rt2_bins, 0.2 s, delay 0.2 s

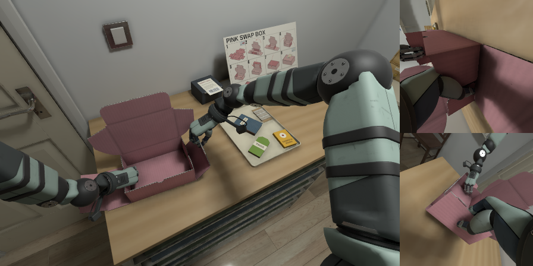R 523 -122 113, 0 7 -100, -3 100 7, 0, tips 12 30 104, 18 40 105, 4 42 105, -11 43 103. L 519 136 17, 65 12 -75, -7 99 10, 0, tips 10 -31 105, 17 -43 103, 3 -42 105, -10 -41 101. Base. Head -14 49. Camera 128 -22 636, 64 -16 -75, -25 -97 0

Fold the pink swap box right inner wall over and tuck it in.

0 126 143 130 111 127 128 255 128 128 128 128 128 128 128 128 128 128 128 128 128 128 128 128 128 128 255 128 128 128 128 128 128 128 128 128 128 128 128 128 128 128 128 128
